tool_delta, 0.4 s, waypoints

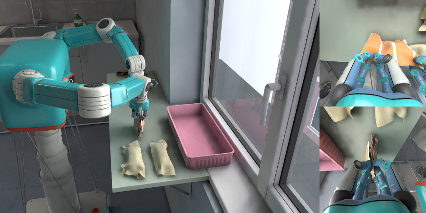R -98 636 1122, -8 90 43, -80 -32 50, 5, tips 0 -7 123, 8 0 123, 0 11 126, -7 0 124. L -115 637 1221, -3 99 10, 82 8 -57, 5, tips 0 10 125, 8 0 123, 0 -9 124, -8 0 124. Base. Camera 768, 0 47 88, 100 1 0

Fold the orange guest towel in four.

R503501502501500499495t500522484i469500475m500464471r533500473 L498497503500500500495t500472480i467500474m500531474r534500473 B500500500
